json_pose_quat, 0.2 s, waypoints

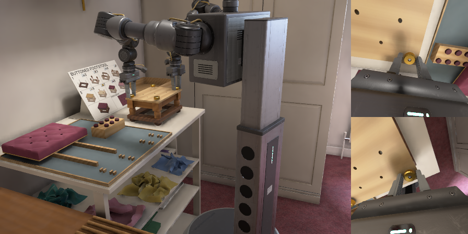R 465 -118 148, 0 -1 -100, 2 -100 1, 36. L 556 137 149, 0 0 -100, -20 98 0, 36. Base. Camera -684 1167 575, 63 -70 -33, -75 -66 -3
{"right": {"position": [0.465, -0.118, 0.148], "rotation": [0.004, 1.000, 0.010, -0.002], "gripper": 0.036}, "left": {"position": [0.556, 0.137, 0.149], "rotation": [0.001, 0.099, -0.995, 0.001], "gripper": 0.036}, "base": [0.000, 0.000, 0.000]}

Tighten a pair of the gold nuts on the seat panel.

{"right": {"rotation": [0.000, 0.967, 0.255, -0.002]}, "left": {"position": [0.556, 0.137, 0.148], "rotation": [0.001, 0.341, -0.940, 0.001]}}
